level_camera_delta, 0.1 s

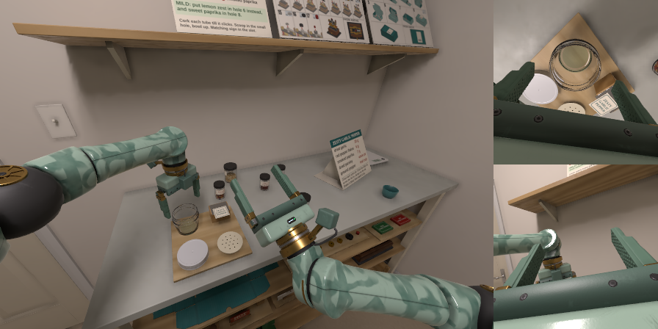R 22 206 318, -47 -49 73, 84 0 54, 95. L -207 387 453, -1 100 1, 53 0 85, 110. Base. Camera 508, 0 48 88, 100 0 0

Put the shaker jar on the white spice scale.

R500500500 L503527496500500500500
